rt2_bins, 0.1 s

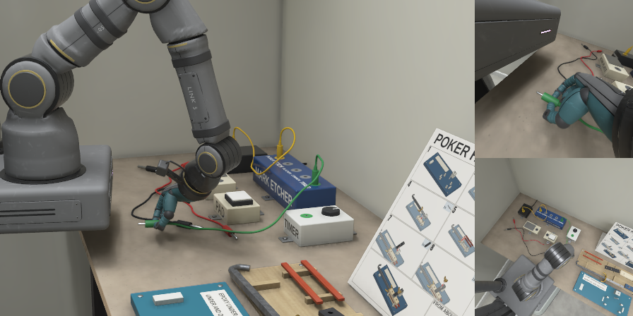R 255 22 25, -49 -9 -87, -8 100 -6, 2, tips 15 27 89, 15 49 91, 5 36 56. Base. Camera 222 -1377 558, 13 95 -27, 99 -13 1

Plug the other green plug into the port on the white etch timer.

0 142 128 135 110 114 127 255 128 128 128 128 128 128 128 128 128 128 128 128
